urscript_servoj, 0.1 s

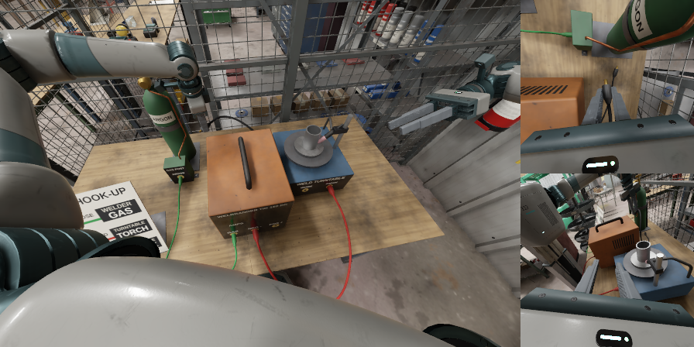R joints 102 44 -122 59 -9 98 -85, 620 -283 363, -41 81 -42, 88 23 -41, 41. L joints 106 56 -113 110 83 -77 0, 606 366 247, 17 11 -98, 80 57 21, 20. Torso joints 813. Base. Head 14 55. Camera 126 17 707, 55 14 -82, 24 -97 0
servoj([1.7734, 0.7722, -2.1333, 1.0382, -0.1547, 1.7025, -1.4791]) # right
rq_move(174) # right
servoj([1.8534, 0.9741, -1.9752, 1.9254, 1.4478, -1.3480, 0.0039]) # left
rq_move(214) # left
set_torso([0.813])
set_base([0.000, 0.000, 0.0000])
set_head([0.2449, 0.9611])

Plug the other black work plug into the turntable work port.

servoj([1.7750, 0.7745, -2.1335, 1.0431, -0.1552, 1.7000, -1.4783]) # right
servoj([1.8360, 0.9088, -1.9571, 1.8996, 1.4503, -1.3293, -0.0046]) # left
rq_move(254) # left
set_base([0.000, 0.001, 0.0329])
